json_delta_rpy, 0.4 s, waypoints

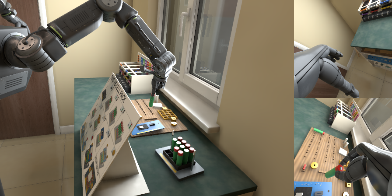R 378 -546 168, 1 14 -99, 98 19 3, 6, tips 13 25 104, 13 51 106, 6 37 56, -8 35 49, -18 35 45. L 446 228 348, 0 0 -100, -100 0 0, 81, tips 13 10 103, 18 -89 104, 3 -90 105, -11 -90 102, -24 -88 86. Base. Camera -478 -746 500, 90 24 -38, 28 -96 6

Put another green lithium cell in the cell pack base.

{"right": {"position": {"x": -159.9, "y": -92.1, "z": 2.5}, "rotation": {"roll": -3.6, "pitch": -1.7, "yaw": -9.1}, "grip": 0.00, "thumb": {"thumb_x": 0.8, "thumb_y": 7.5, "thumb_z": -1.8}, "index": {"index_x": 1.0, "index_y": -7.8, "index_z": -2.2}, "middle": {"middle_x": -0.1, "middle_y": 0.0, "middle_z": -0.1}, "ring": {"ring_x": 0.0, "ring_y": 0.1, "ring_z": -0.1}, "little": {"little_x": 0.3, "little_y": 0.0, "little_z": -0.1}}, "left": {"position": {"x": 0.0, "y": 0.1, "z": -0.1}}, "base": {"forward": 0.1, "left": 0.0, "turn_left": 0.0}}
